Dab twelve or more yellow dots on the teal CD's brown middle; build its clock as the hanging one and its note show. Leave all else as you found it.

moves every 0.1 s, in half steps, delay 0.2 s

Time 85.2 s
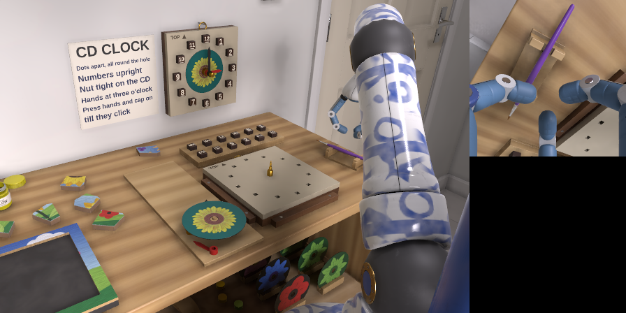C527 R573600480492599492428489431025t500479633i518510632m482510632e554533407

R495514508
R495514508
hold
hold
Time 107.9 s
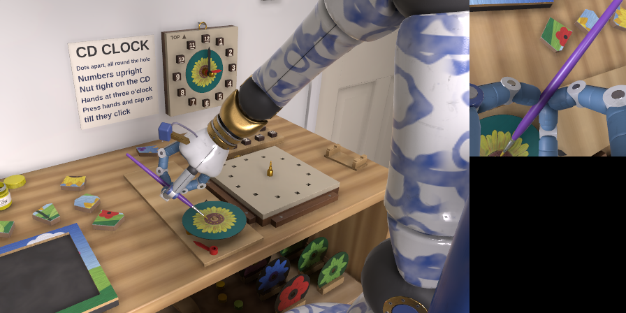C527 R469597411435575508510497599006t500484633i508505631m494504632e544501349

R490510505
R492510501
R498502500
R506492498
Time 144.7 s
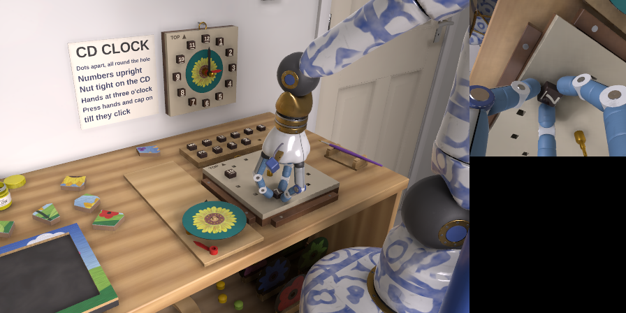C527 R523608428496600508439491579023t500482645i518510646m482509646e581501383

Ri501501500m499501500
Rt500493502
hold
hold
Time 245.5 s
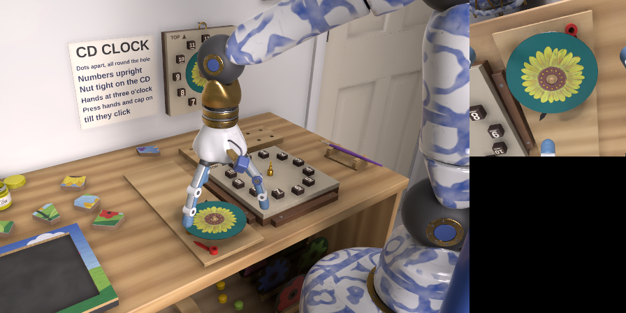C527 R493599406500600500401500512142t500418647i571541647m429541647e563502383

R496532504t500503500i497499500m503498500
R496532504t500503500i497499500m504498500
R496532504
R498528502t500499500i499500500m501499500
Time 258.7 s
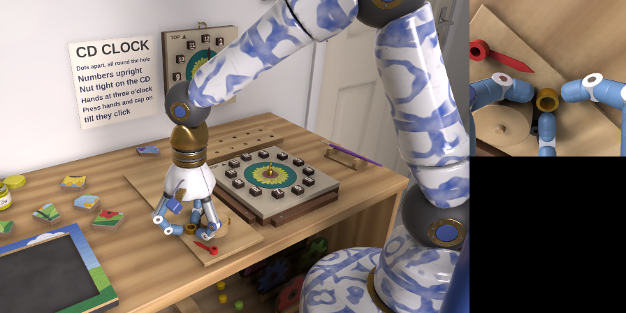C527 R480617406500600500423500564030t500477633i520511632m480511632e545508387

Rt500504500i495497500m505497500
Ri495497500m505497500
Rt500504500i495498500m505498500
Rt500500499i498499498m502499498
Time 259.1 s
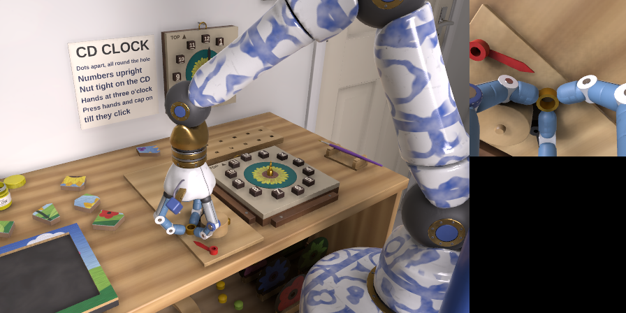C527 R480617406500600500423500564020t500482633i516509633m484509633e545508387

Rt500502497i495498495m505498495
Rt500504496i493496494m507496494
hold
hold
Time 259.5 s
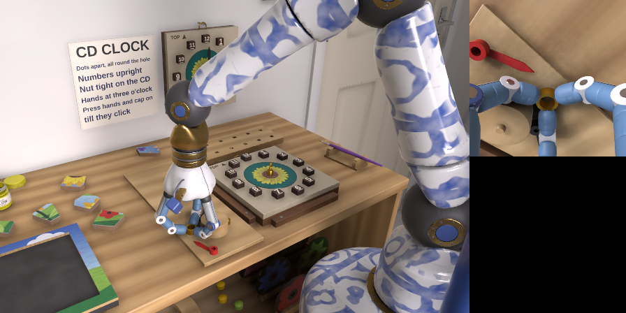C527 R480617406500600500423500564017t500483633i514508633m486508633e545508387

hold
hold
hold
hold
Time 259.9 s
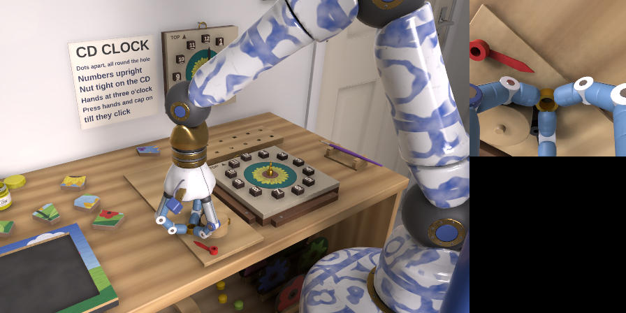C527 R480617406500600500423500564016t500483632i514507632m486507632e545508387

Re503502518
Re508502535
Re509504541
R500500498e509504539
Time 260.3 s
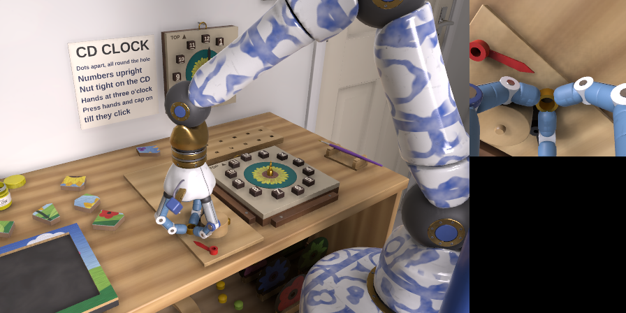C527 R480617405500600500423500564016t500483632i514507632m486507632e545508389

Re507506541
Re507508545
R500500500498500500500e509510547
Re509514549
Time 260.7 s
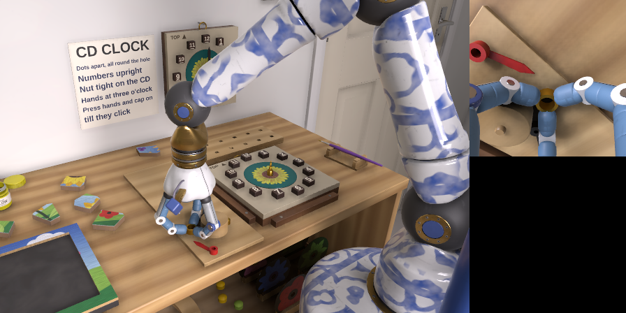C527 R480617406500600500423500564016t500483632i514507632m486507632e547509397

Re510516553
Re510520559
R502500498e508524563
R500488498e511518545
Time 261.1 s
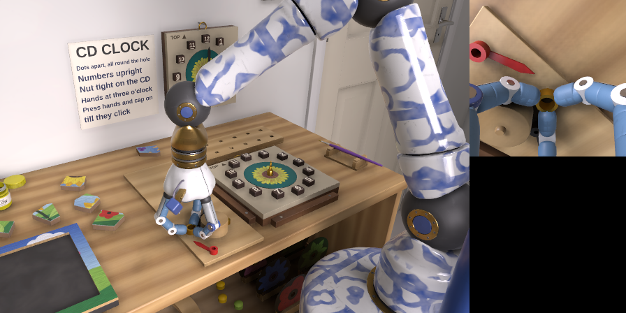C527 R480617406500600500424500564016t500483632i514507632m486507632e549511407

R500470500e515504517
R500444500500492500500
R500420500500480500500
R506420504500462500500
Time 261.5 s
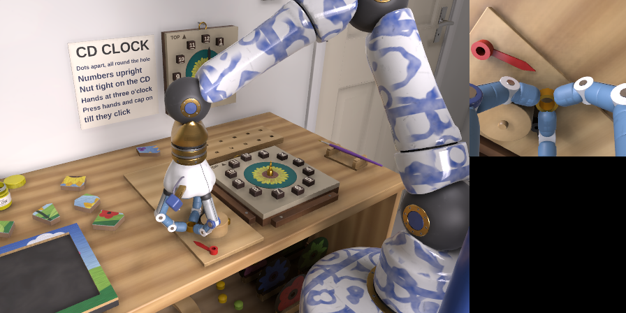C527 R480614406500600500424500565016t500483632i514507632m486507632e552514416

R511436513500444498500
R517460521500432498500e529504522
R522478526500428500500e530508532
R528490532500430500500i494496496e532510534
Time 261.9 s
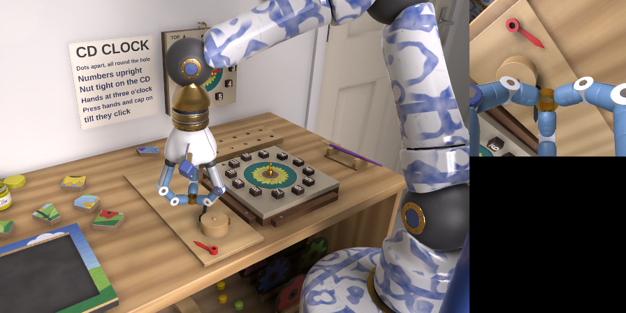C527 R481599407500600500410500543016t500483632i514507632m486507632e558511413

R530498532500430500500e532514536
R530500532500430500500e531520540
R530500532500428500500
R530500532500428500500
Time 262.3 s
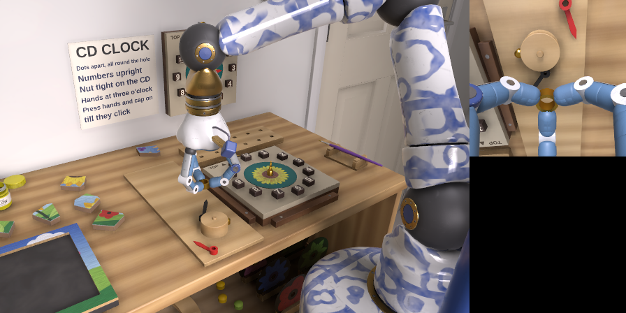C527 R486596413500600500400500494016t500483632i514507632m486507632e565513420

R530500534500428500500
R530500534500430498500
R530500532500430498500
R528500532500430500500e531538544
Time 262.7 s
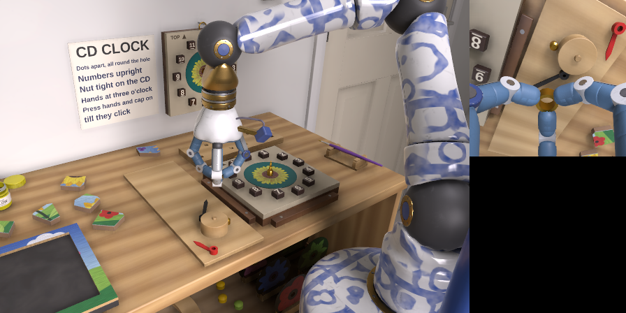C527 R493596420499600500417499445016t500483632i514507632m486507632e572518429

R530500532500430500500e533540542
R530500532502430500500e531540538
R528500530502430500500
R530500532500428500500
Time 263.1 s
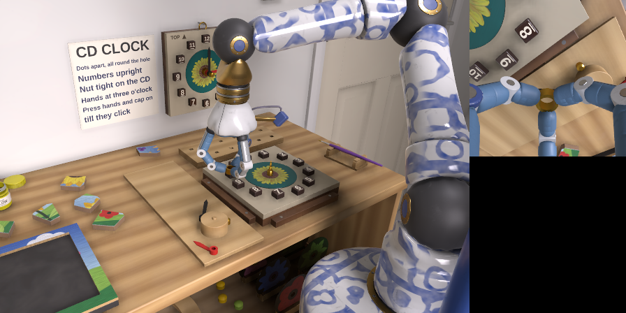C527 R499596427500600499454499411016t500483632i514507632m486507632e579526438

R530500532500430500500
R530500532500430500500
R528500532502428500500
R528498534502428500500e522546528
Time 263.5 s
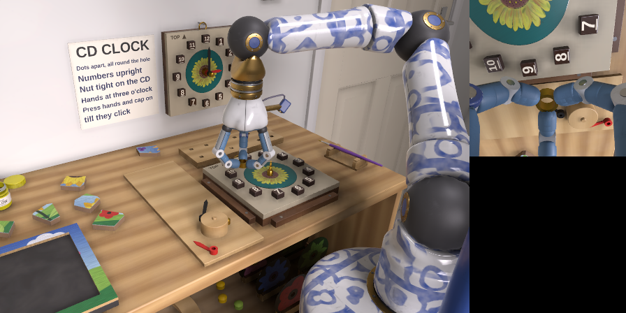C527 R505596434499600499503499400016t500483632i514507632m486507632e586534445

R530498534502430500500
R530500534500430500500
R530500532500430498500
R532502536502434498500
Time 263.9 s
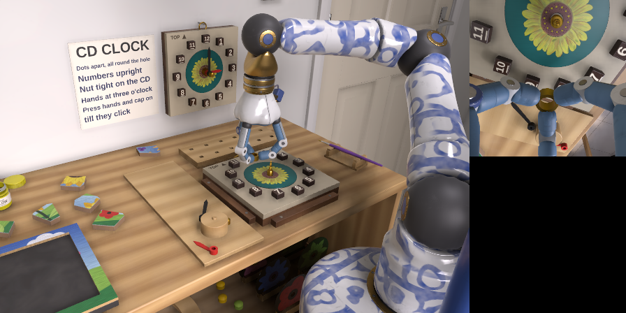C527 R511596441499600500552500415016t500483632i514507632m486507632e591544450

R537506543502442500500
R533516536500458500500e529542510
R519526521500480500500e517534509
R505524508
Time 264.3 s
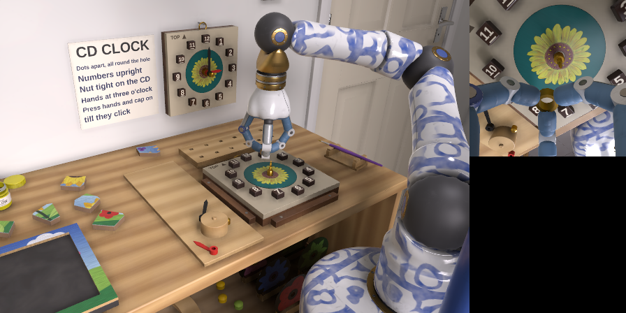C527 R518597448500600500585500448016t500483632i514507632m486507632e597552453

hold
Ri494496496m506495496
R500500498
hold
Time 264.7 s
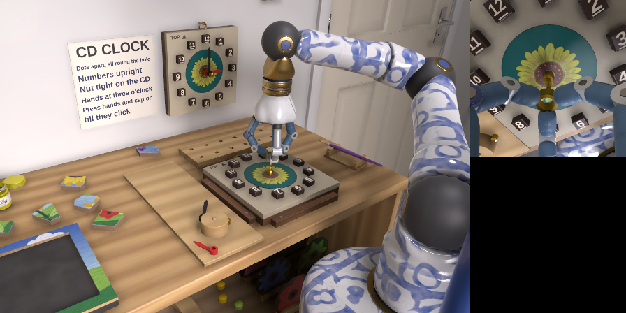C527 R521601451500600500589500455016t500483632i514507632m486507632e600557455

R502502500
R502504502500498500500
R500506502
R500506502500500500500
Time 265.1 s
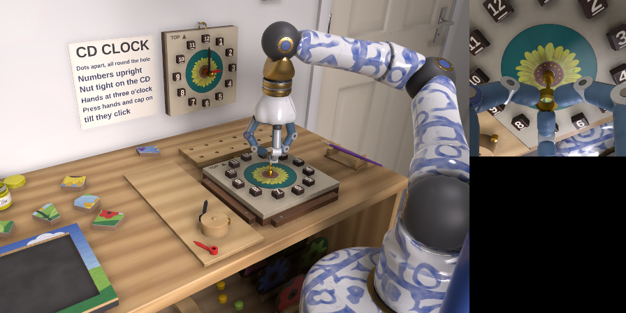C527 R521601451500600500589500455016t500483632i514507632m486506632e600557455

R500506500
R500508500
R500510500
R500510500
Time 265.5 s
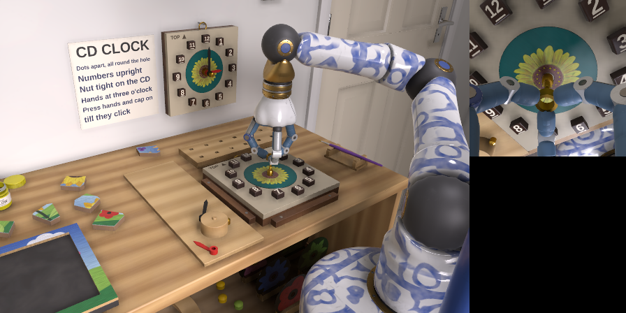C527 R521602452500600500590500456016t500483632i514507632m486506632e600558455

R500510500
R500510500
R500510500
R500510500
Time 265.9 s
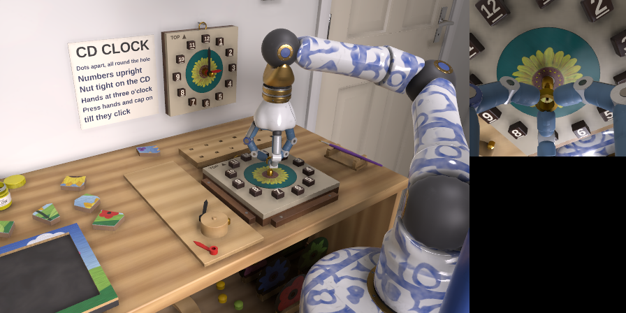C527 R521605452500600500590500456016t500483632i514507632m486506632e600559455

R500510500
R500510500
R500510500
R500510500i495495497m507497496
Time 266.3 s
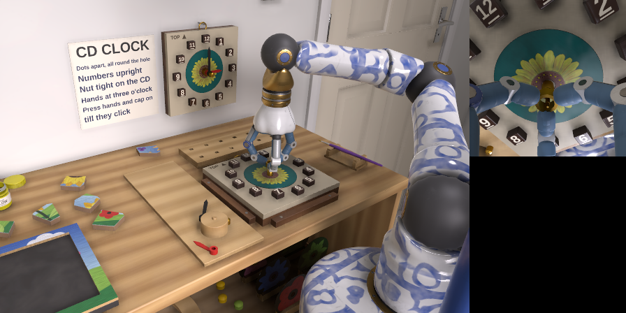C527 R521607452500600500590500456016t500483632i514507632m486506632e600560455

R500510500
R500510500
R500510500
R500510500
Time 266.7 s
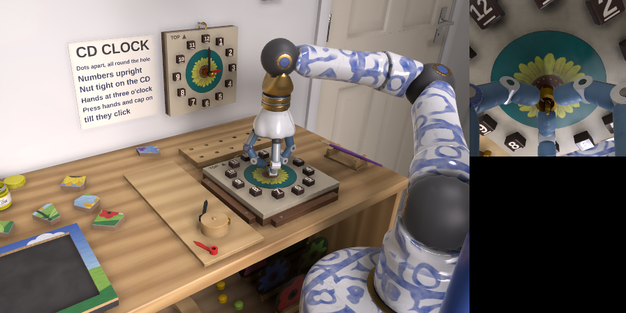C527 R521609452500600500590500456016t500483632i514506632m487507632e601560456

R500510500
R500510500
R500500500
hold
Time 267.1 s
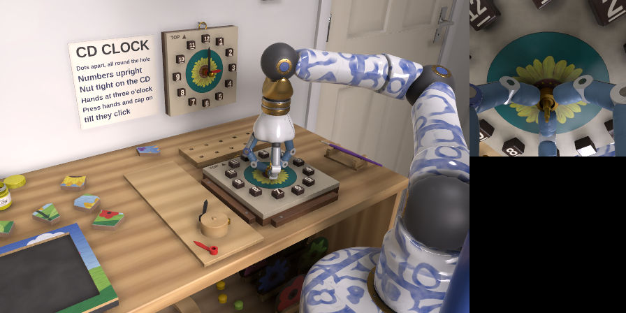C527 R521611452500600500590500456016t500483632i514506632m487507632e601561456

Ri493497496m505496496
hold
hold
hold
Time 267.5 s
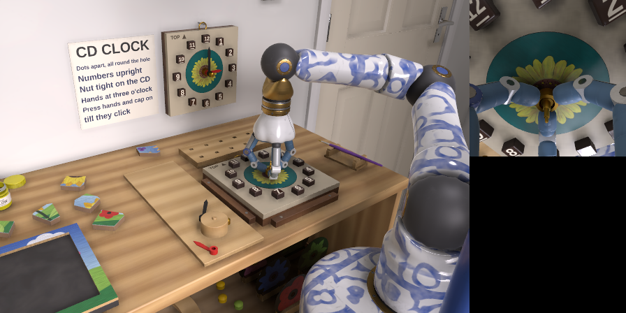C527 R521611452500600500590500456016t500483632i514506632m487507632e601561456

R500500500500546500500
R498500500500590500500e505468488
R498500500498612500500
R498500500498612500500
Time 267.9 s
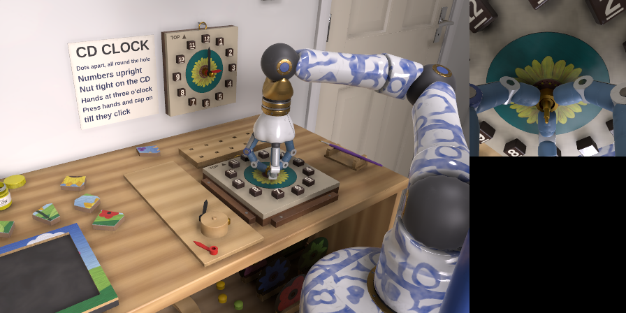C527 R521611452500600500584500446016t500483632i514507632m486507632e601560455

R498500500500614500500e499456480
R498500500500614498500
R498500500498614500500e498458478
R498500500498614500500
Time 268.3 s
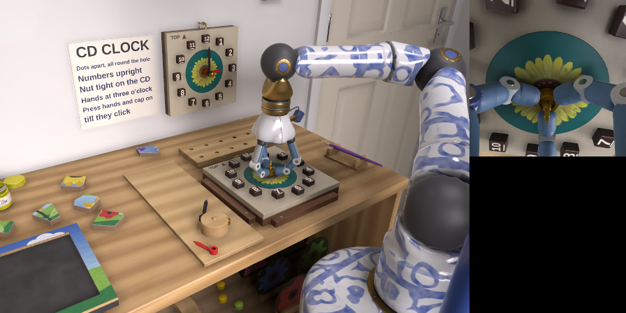C527 R521611451500600500519500402016t500483632i514507632m487507631e602551451

R498500500500614500500e494456475
R498502500500612498500
R498502502498612500500
R498500502498614500500e486450467
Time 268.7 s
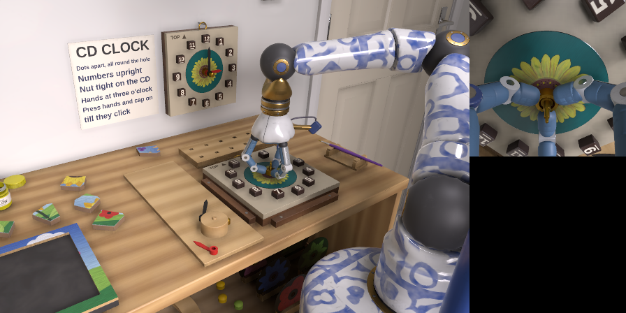C527 R521611452500600500441500419016t500483632i514506632m487507631e601541446

R498500502500614500500m505496498
R500502502500614500500e483454463
R500502502500614500500
R500502502498614500500e477458460
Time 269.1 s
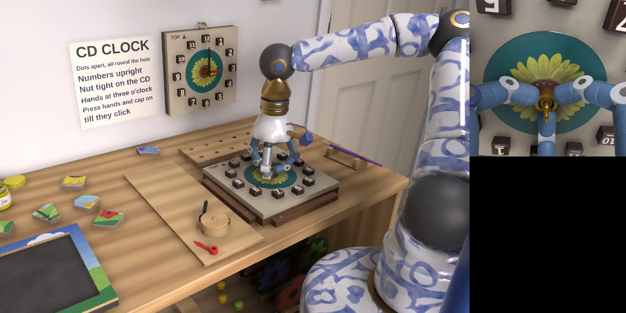C527 R521611452500600500401500487016t500482632i514506632m487506631e598530439

R500502502500614498500
R500502502500614498500e471460460
R500502502500614500500
R502502502500614500500
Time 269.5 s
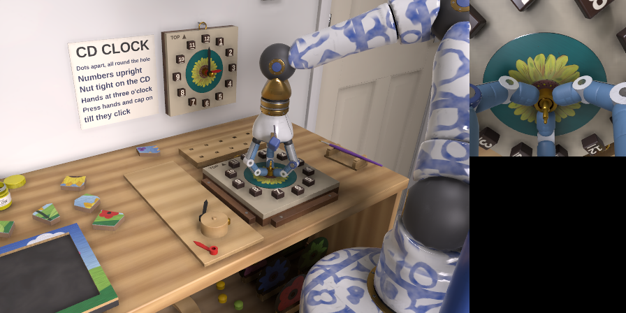C527 R521611452500600500423500564016t500482632i514506632m486506632e593521430

R502502502500614500500e467468458
R502502502500614500500
R502502502500614500500e468476464
R502502500500614498500
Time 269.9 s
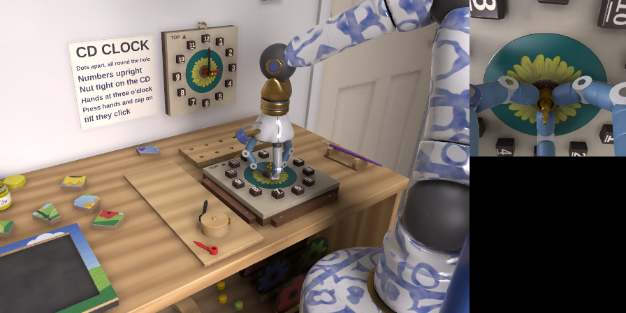C527 R521611452500600500493500600016t500482632i513506632m486506632e587513421

R502502500498612500500
R502502500500614500500e474488472
R502502500500614500500
R502502500500614498500
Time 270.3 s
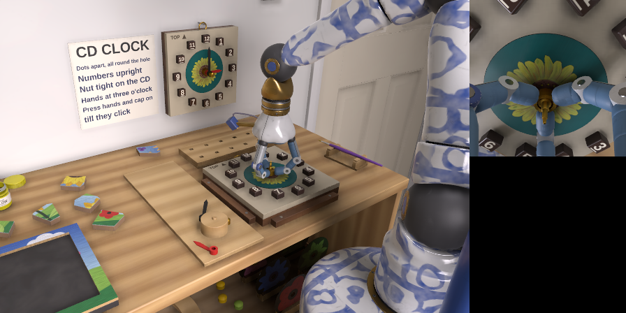C527 R521611452500600500569500573016t500482632i513506631m486506632e580508413

R500502500498614498500
R500502500498608500500i496497497m507498496e485496489
R500502500500580500500
R500502500500552498500
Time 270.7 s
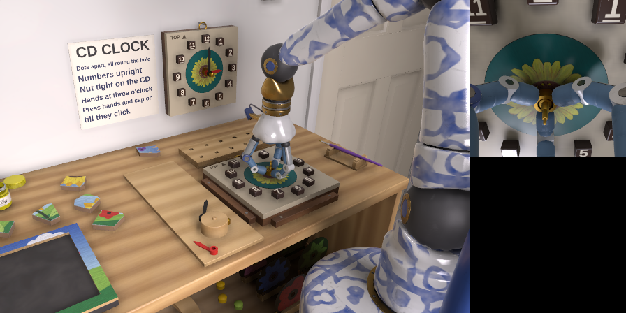C527 R521611452500600500600500499016t500482632i513506631m485506632e575506408

R500502502500536498500
R500502502500532500500
R502504500498532500500
R502504500498532498500
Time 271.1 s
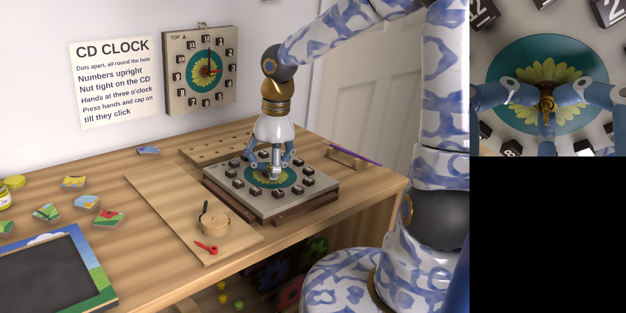C527 R521611451500600500590500455016t500483632i513506632m486507632e573506406

R502504502498532498500
R502502502500530500500
R502502502500528500500
R502504502500526498500m507495496
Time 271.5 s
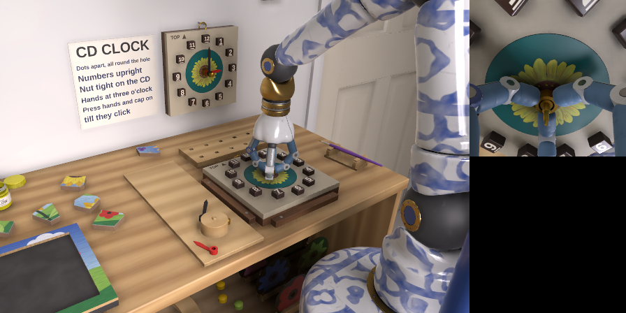C527 R521611451500600499576499435016t500483631i513507631m486507632e567505401

R502504502500528498500
R502502502500528498500
R502502502500526498500
R502504502500526498500
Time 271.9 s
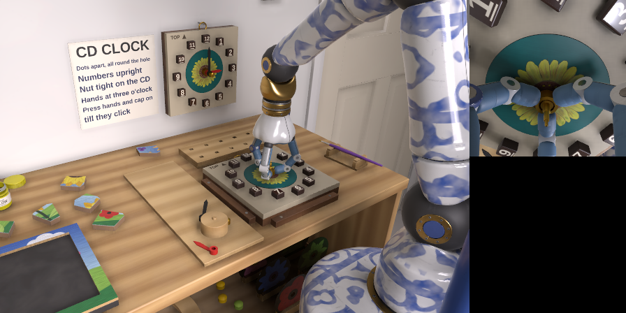C527 R521611451500600500561500421016t500484631i513507631m485507632e558505394

R502502502500524498500
R502502502500514498500e461512479
hold
hold
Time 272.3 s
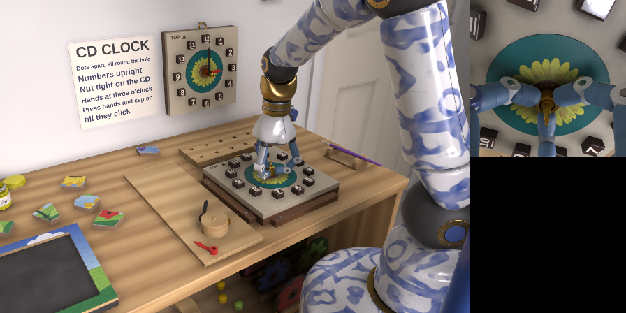C527 R521611451500600500545500411016t500484631i513507631m485507632e549506387

R500500502500500500500
hold
hold
hold
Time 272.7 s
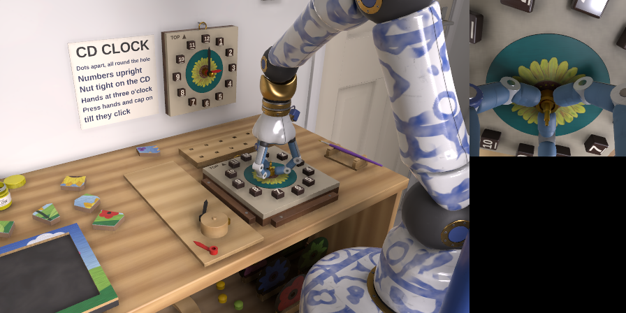C527 R521611451499600500542500409016t500484631i514507632m486507632e547507385

hold
Rt500502499i497498498m504497497
Rt500500499i499500500m501500500
Rt500499500i501500500m499500500
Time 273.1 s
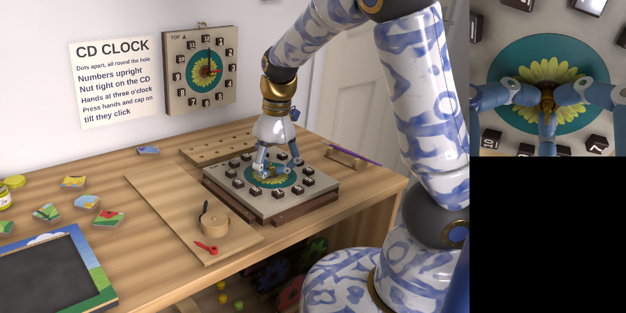C527 R521611451499600500542501409016t500484631i514507632m486508632e547507385

Rt500498500i502500500m499500500
Rt500497500i502500499m498500499
Rt500497500i503501499m498501499
Rt500497500i503502500m497501500
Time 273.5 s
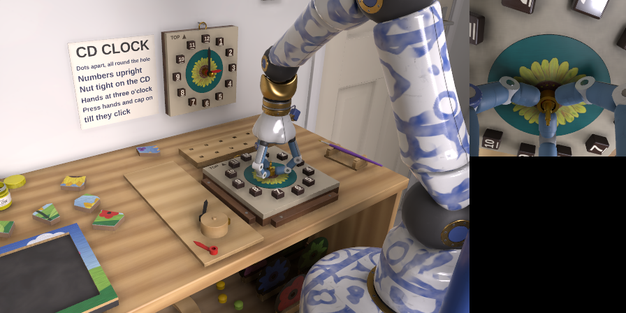C527 R521611451499600500542501409019t500483631i515508632m484509633e547507386

hold
hold
Rt500499501i501501501
R502500500500474500500m500501500
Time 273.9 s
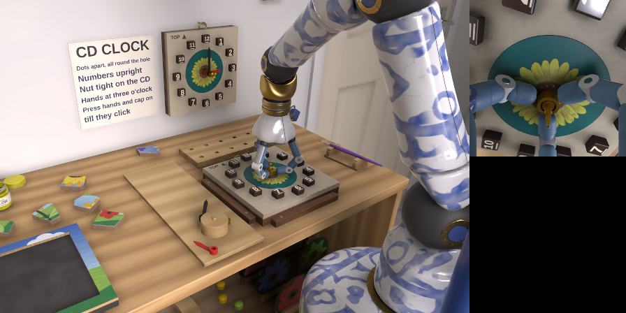C527 R521611451499600500543500410025t500479631i518509632m481510632e546507386

R502502500500430500500
R504502502500398500500
R502500502500388500500
R502500502500388500500
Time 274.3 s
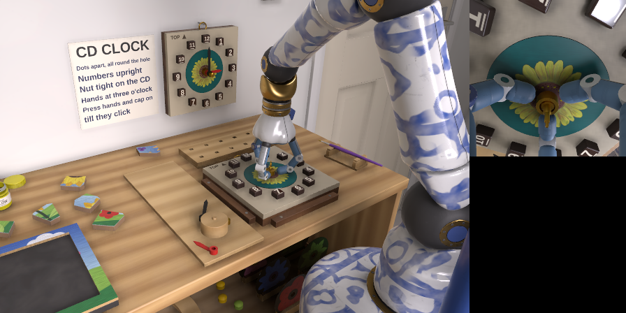C527 R521611451500600500562500421027t500478632i519510632m481511632e548507387

R502500502500388500500
R500500502500386500500
R500498502502386502500
R500498502502388502500
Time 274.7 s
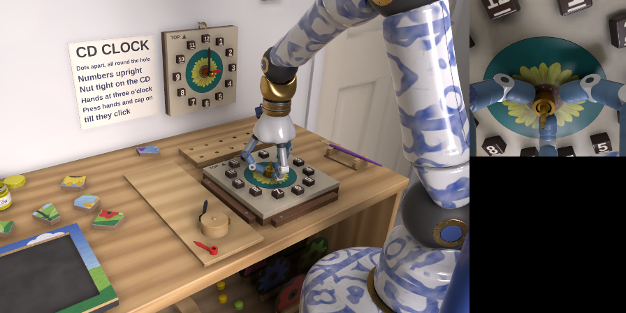C527 R521612452500600499600500490027t500478632i519510633m481511632e551506390

R500500500500386500500
R498500500500386500500
R498500502500386500500
R500500502500388500500
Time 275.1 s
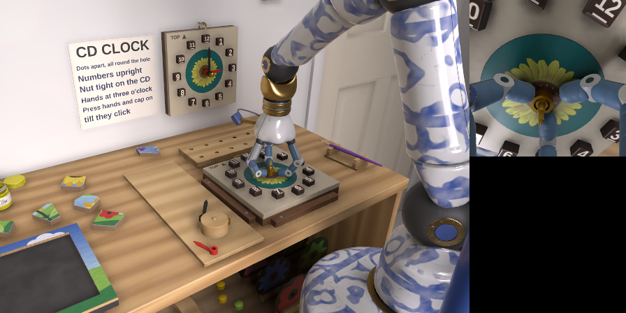C527 R521611452500600500575500566027t500478632i519510633m481511632e554505392

R498500502500386500500
R498498500500386502500
R500498500500388502500
R500500500500388500500
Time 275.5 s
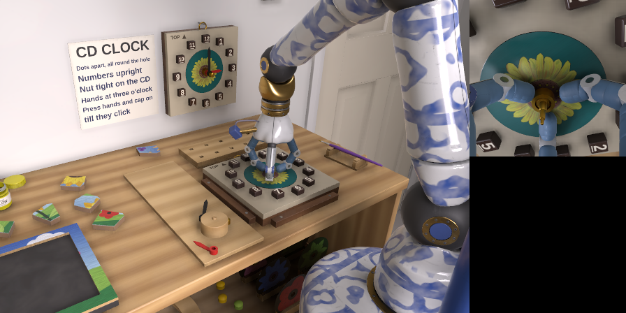C527 R521612452501600500503500600028t500478633i519510633m481511632e556505393

R498500500500386500500
R498500500500386500500
R500500498500388500500
R500500498500386500500
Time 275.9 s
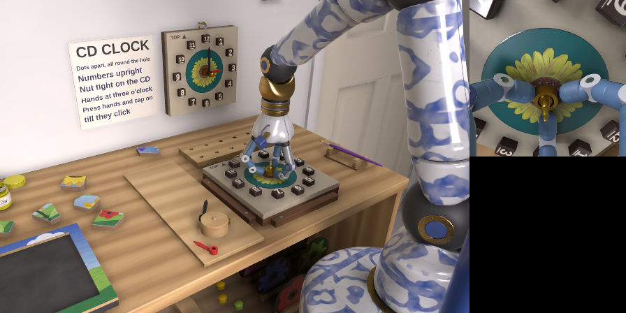C527 R521611452500600500429500571027t500478632i519510633m481511632e558505395

R500500498500386500500
R500500498500386500500
R500500498500386502500
R502500498500388502500e502500498
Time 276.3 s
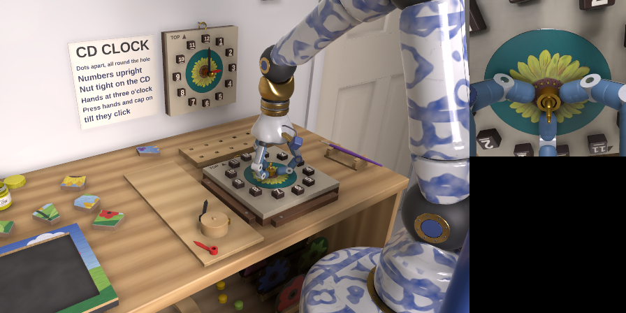C527 R521612452500600500400500497027t500478632i519510633m481511632e559505396

R502500500502388500500
R500500498502386500500
R502500500500386500500
R504500500500386500500
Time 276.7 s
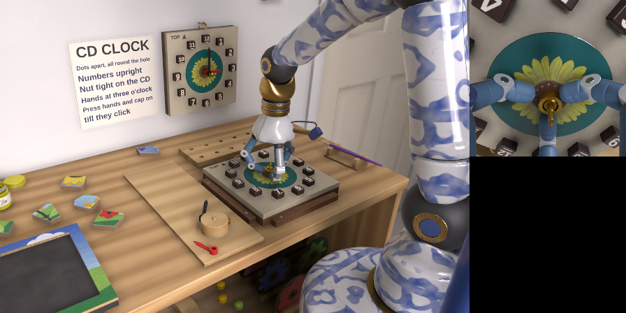C527 R521612452500600500433500425027t500478632i519510633m481511632e560505396

R502498500500386500500
R502498500500404500500
R502500500500436500500
R500500500500460502500
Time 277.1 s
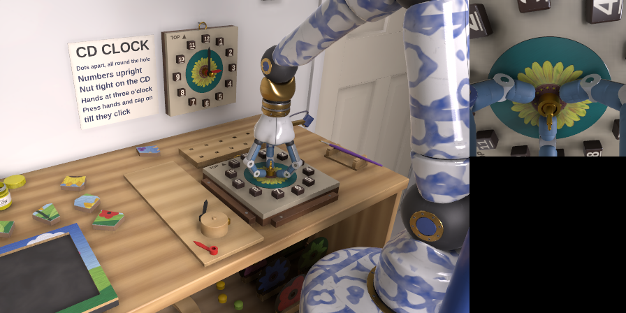C527 R521612452500600500509500400027t500478632i519510633m481511632e562505397

R500500500500470502500
R500500500500472500500e511500509
R502502498500470498500e528500524
R502502500500470500500e543502537
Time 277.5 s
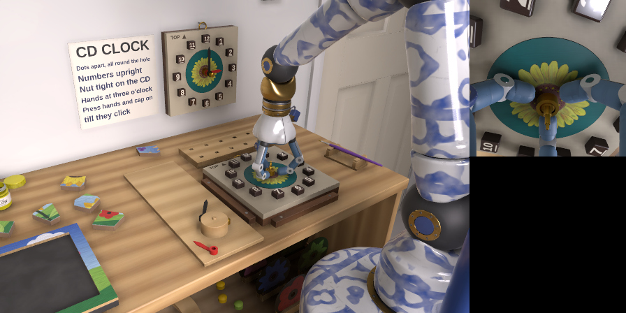C527 R521612452500600499544500410027t500478632i519510633m481511632e562505397

R502500500500468500500i501501500e551506544
R500500498500462500500e562514555
R498500498500454502500e573524567
R498500500498450502500t500499501e579534578
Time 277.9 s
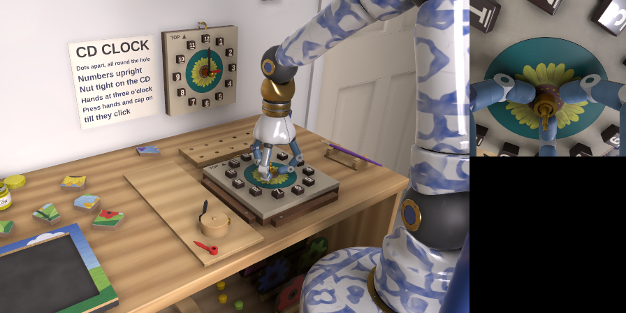C527 R522612452501600500563499423027t500478632i518510632m481511632e570505404

R498500500498448502500e580546584
R498498500500460502500e563544569
hold
hold
